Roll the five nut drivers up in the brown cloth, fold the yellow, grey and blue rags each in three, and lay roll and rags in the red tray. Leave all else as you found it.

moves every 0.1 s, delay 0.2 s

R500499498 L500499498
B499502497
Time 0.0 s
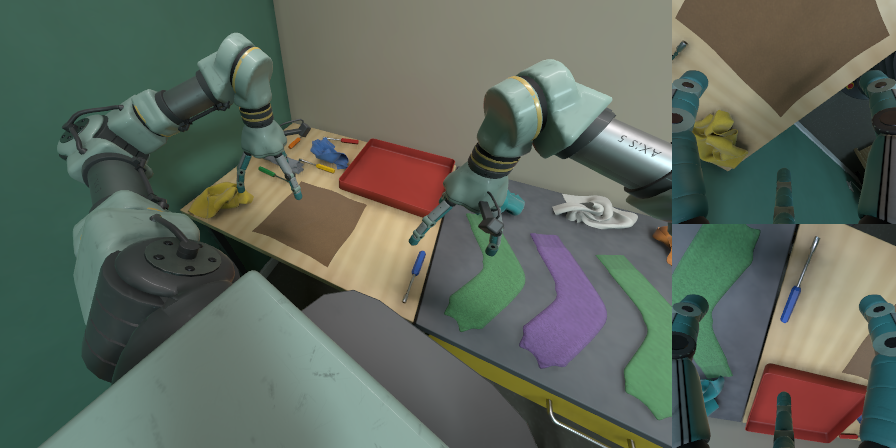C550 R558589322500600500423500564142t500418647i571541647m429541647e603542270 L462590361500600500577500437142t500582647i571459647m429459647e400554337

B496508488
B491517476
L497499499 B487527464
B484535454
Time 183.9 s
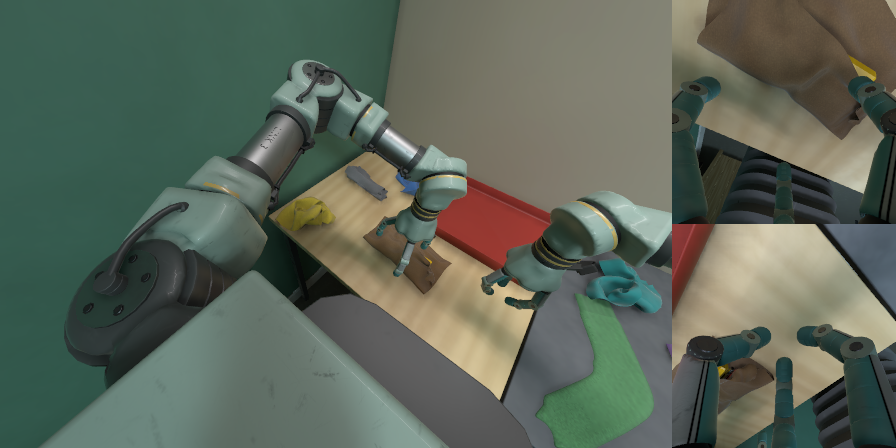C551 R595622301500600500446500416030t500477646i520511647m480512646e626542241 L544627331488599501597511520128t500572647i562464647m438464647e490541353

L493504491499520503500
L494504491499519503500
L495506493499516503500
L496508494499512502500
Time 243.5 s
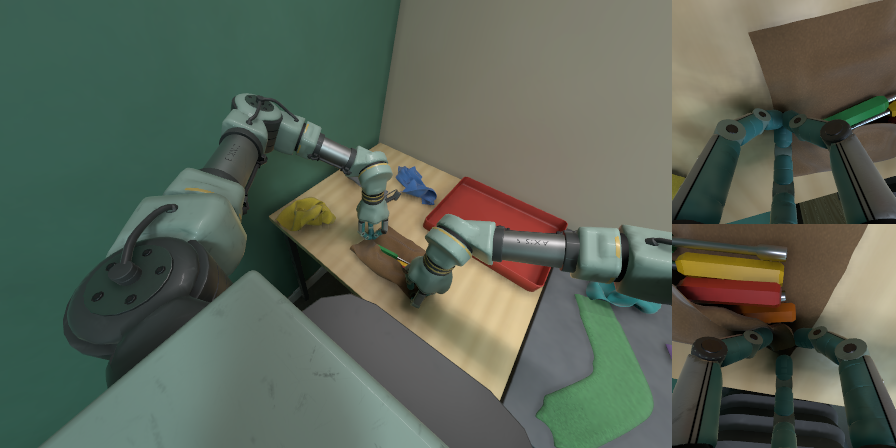C551 R554642308500600500553500415022t500480647i515509647m483510647e604552269 L529644356510599491588487454000t500505646i506495646m494495646e460555358

Rt500506500i495497500m505497500
Rt500506500i495497500m505497500
Rt500506500i495497500m505497500
Rt500506499i494497499m505497499 Li487508492
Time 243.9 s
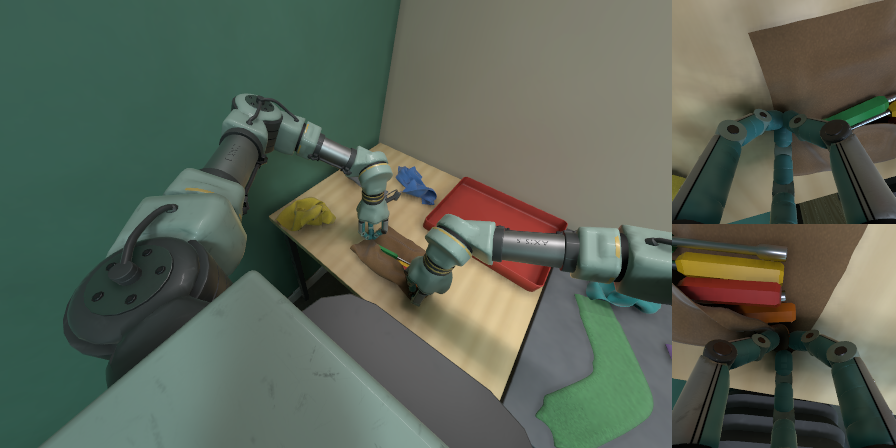C551 R554642308500600500553500415009t500487647i510506647m488506647e604552269 L529644356510599491588487454000t500505646i506496646m494496646e460555358

Rt500506499i494496499m506497499 Lm513508492
Rt500507499i493495498m506497499
Rt500502499i497497498m506496499
Rt500505498i494496497m504497498
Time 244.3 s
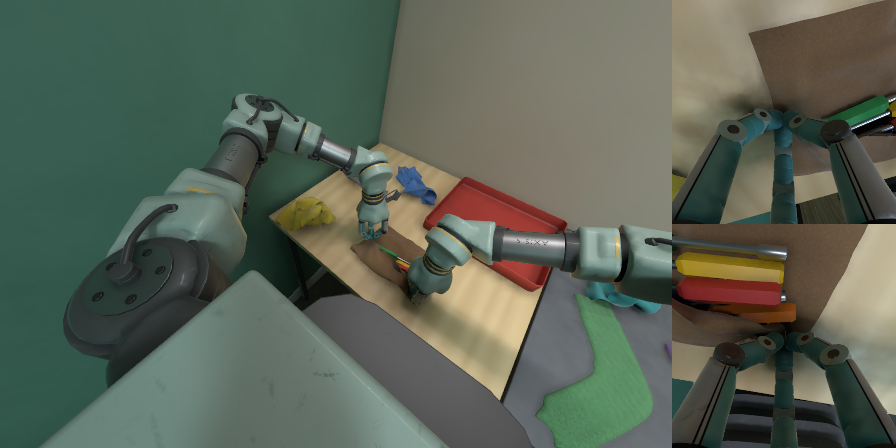C551 R554642308500600500553500415002t500491648i507505649m492505648e604552269 L529644356510599491588487454000t500505646i506496647m494496646e460555358

Rt500510495i489493493m509494494
Rt500514493i484490490m513492491
Rt500515492i481488488m516490489
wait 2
R501497499
R502494499
R503491499
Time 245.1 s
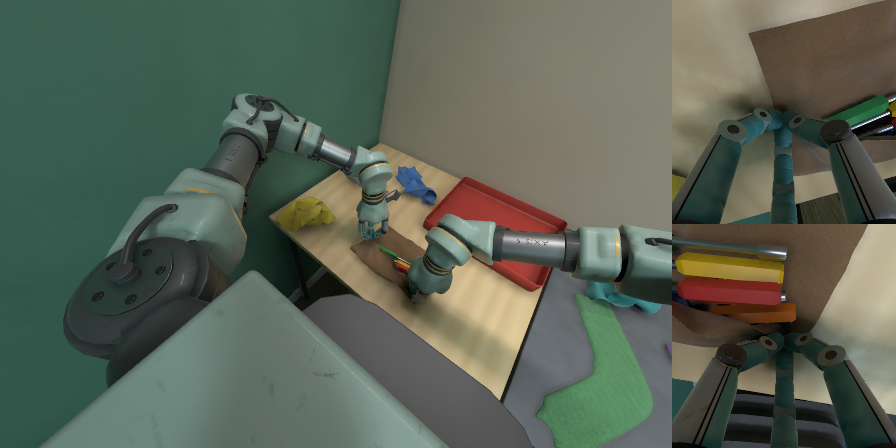C551 R554642308500600500553500415000t500492648i506505649m493505648e604552269 L529644356510599491588487454000t500505646i506496647m494496646e460555358

R503490499
R502490499
R502490499
R502491499
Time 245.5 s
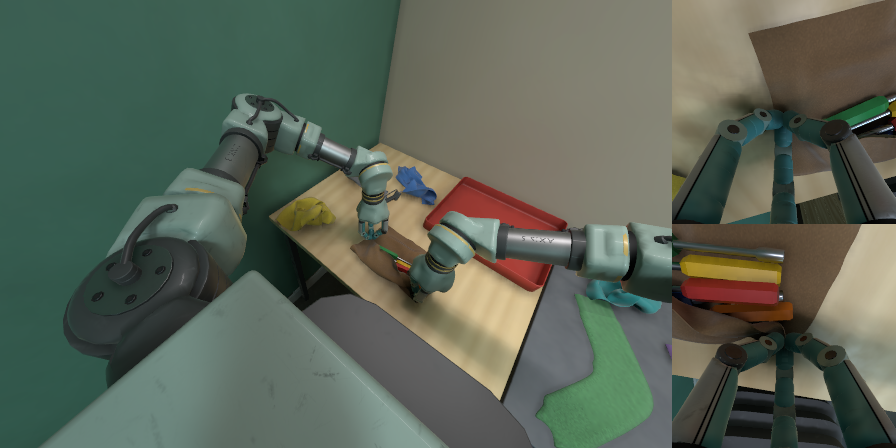C551 R555640308500600500553500415000t500492648i506505649m493505648e604550268 L529644356510599491588487454000t500505646i506496647m494496646e460555358

R503492499
hold
hold
R500498498
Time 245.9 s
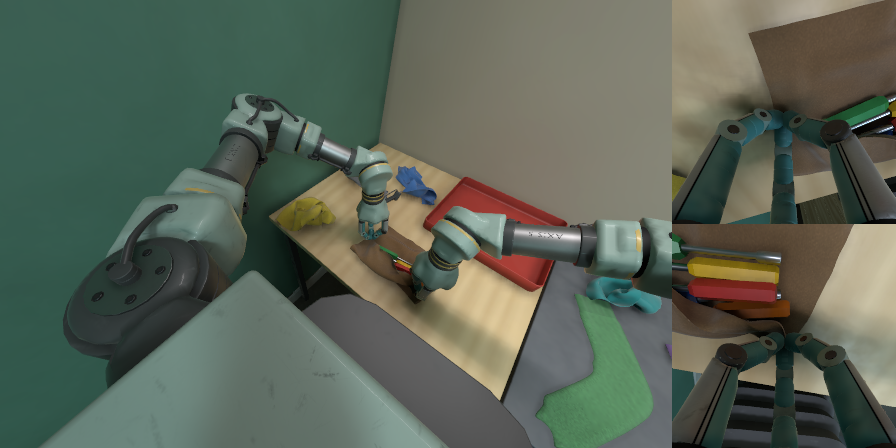C551 R556637308500600500553500415000t500492648i506505649m493505648e605548268 L529644356510599491588487454000t500505646i506496647m494496646e460555358

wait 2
R502496500499502501500
R504492501499503503500
R507489502499504505500
R507489501499504506500
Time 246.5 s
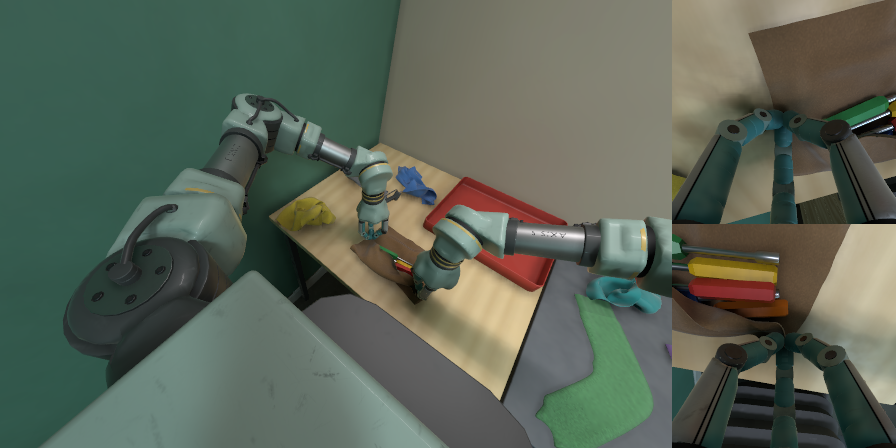C551 R556636308500600500552500415000t500492648i506505649m493505648e605547268 L529644356510599491588487454000t500505646i506496647m494496646e460555358

R508489501498505506500
R508490501498505506500
R510491503497506506500
R511494503497506506500
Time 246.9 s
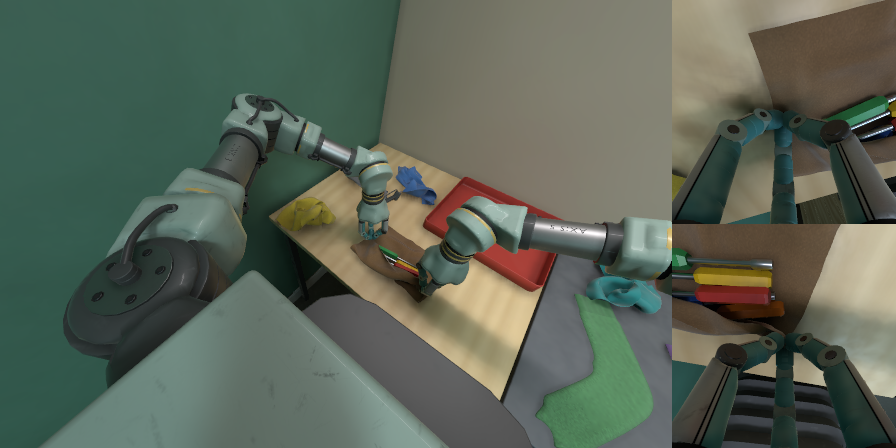C551 R558633309493600498548501412000t500492648i506505649m493505648e609547265 L529644356510599491588487454000t500505646i506496647m494496646e460555358

R512495504497507506500
R513497503497507507500
R513498503497508507500
R513498503497508507500
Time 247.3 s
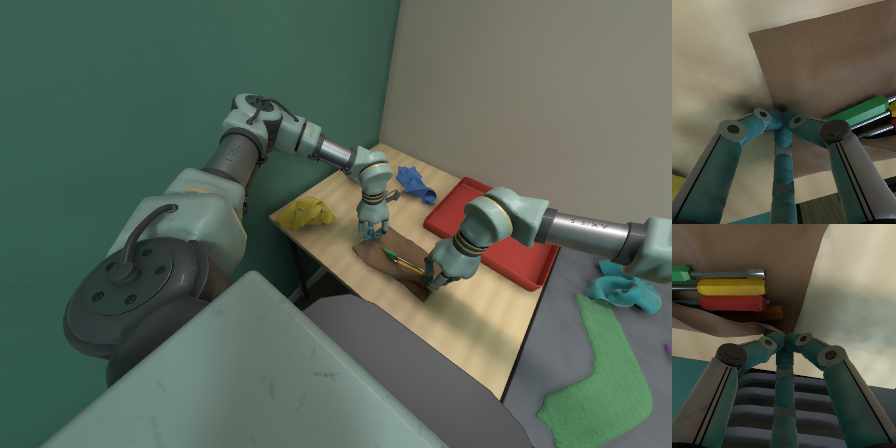C551 R562630311486599495541501409000t500492648i506505649m493505648e612548262 L529644356510599491588487454000t500505646i506496647m494496646e460555358

R512497504497507506500
R510497503497506505500
hold
hold
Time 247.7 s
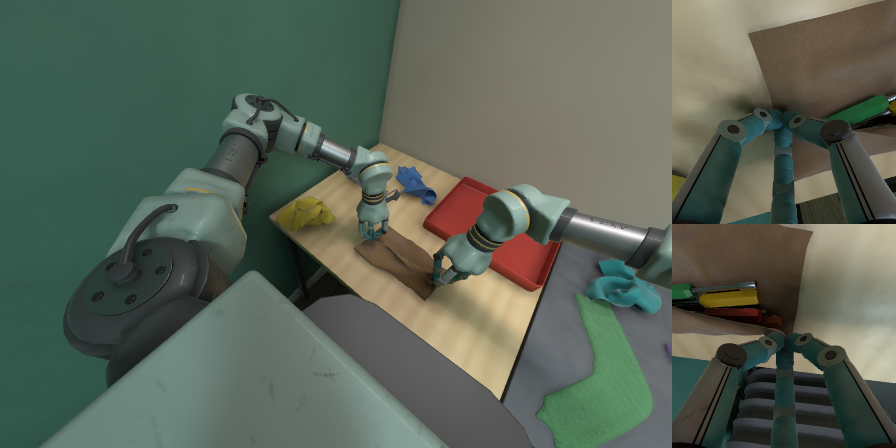C551 R566630312477597493532500405000t500492648i506505649m493505648e614551259 L529644356510599491588487454000t500505646i506496647m494496646e460555358

hold
hold
R501499499
hold
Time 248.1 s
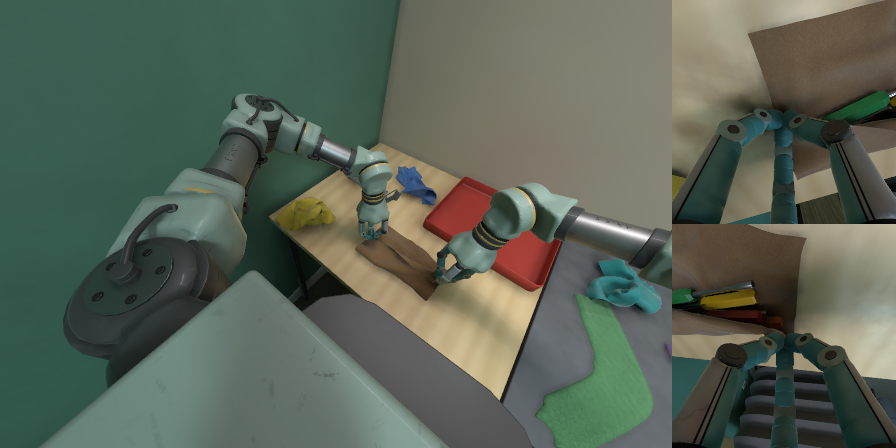C551 R567629313474596492529500404000t500492648i506505649m494505648e615551258 L529644356510599491588487454000t500505646i506496647m494496646e460555358

hold
hold
hold
hold
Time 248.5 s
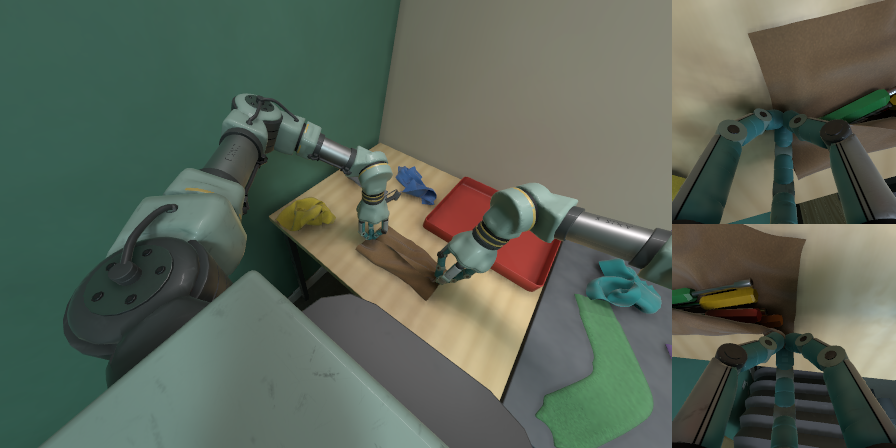C551 R568630313474596492529500404000t500492648i506505649m494505648e615551258 L529644356510599491588487454000t500505646i506496647m494496646e460555358

R500499498502506503500
R500500498503512505500
R501501498504517507500
R500502498504518508500
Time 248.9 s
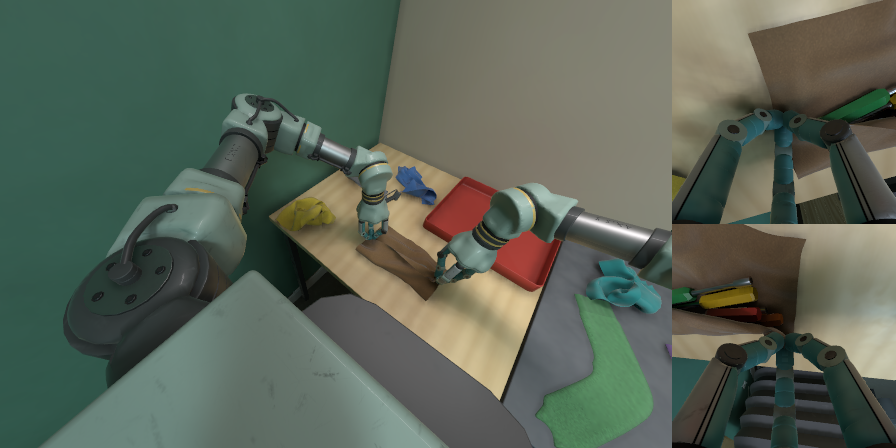C551 R567630313473596493527500404000t500492648i506505649m494505648e615552258 L529644356510599491588487454000t500505646i506496647m494496646e460555358

R500502498505519509500
R500502498505519509500
R500502498505519508500
R500502498505519508500
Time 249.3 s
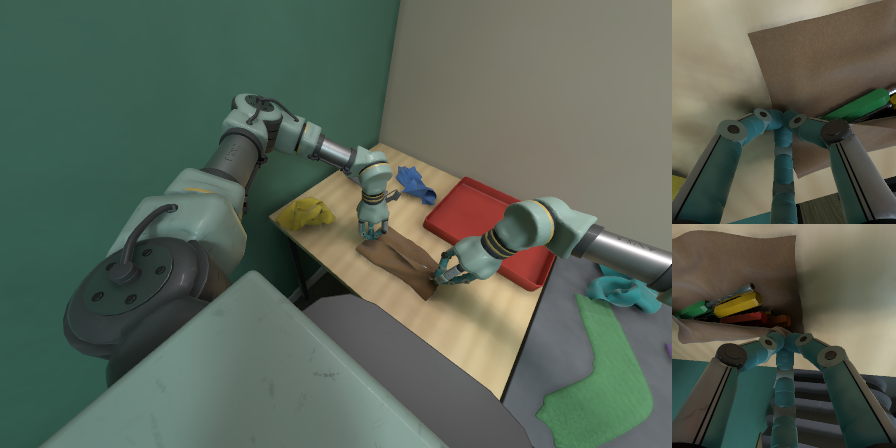C551 R567630313464593504505506400000t500492648i506505649m494505648e621557251 L529644356510599491588487454000t500505646i506496647m494496646e459555358

R499501499504520508500e509515481
R500501499501520508500
R499501499498520507500
R500501499495519507500
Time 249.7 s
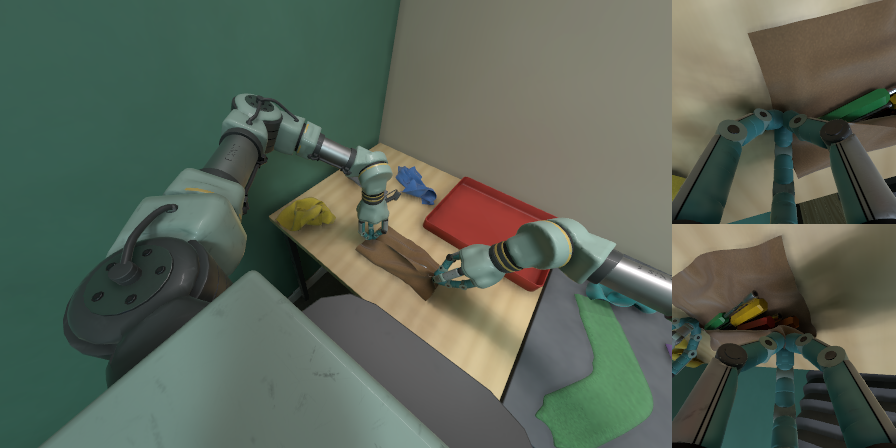C551 R567631313458589519481511403000t500492648i506505649m494505648e625563242 L529644356510599491588487454000t500505646i506496647m494496646e459555358

R500500499493519507500
R501500499493519507500
R500500500493519506500
R499500499493519506500
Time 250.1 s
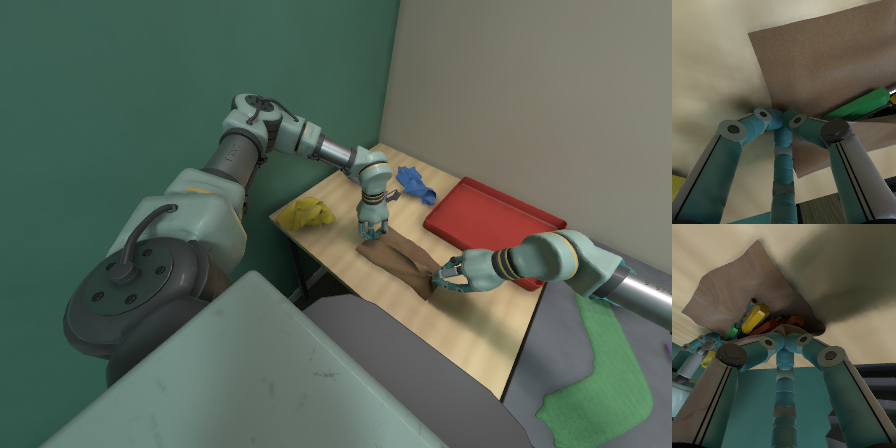C551 R567632314455586525457504410000t500492648i506505649m494505648e627566239 L529644356510599491588487454000t500505646i506496647m494496646e459555358

R499500499493519507500
R500500499493519507500
R500500499493519507500
R500500499493519506500
